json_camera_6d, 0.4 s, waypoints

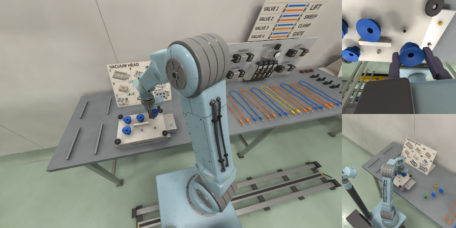R -116 -3 647, 0 66 75, 87 -36 32, 46. Base. Camera 624, 0 -66 -75
{"arm": {"position": [-0.116, -0.003, 0.647], "rotation": [-0.484, -0.658, 0.577, 0.875, -0.363, 0.320], "gripper": 0.046}, "base": [0.000, 0.000, 0.000]}

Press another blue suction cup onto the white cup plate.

{"arm": {"position": [-0.182, 0.043, 0.600], "rotation": [-0.473, -0.662, 0.581, 0.881, -0.355, 0.314], "gripper": 0.037}, "base": [0.000, 0.000, 0.000]}
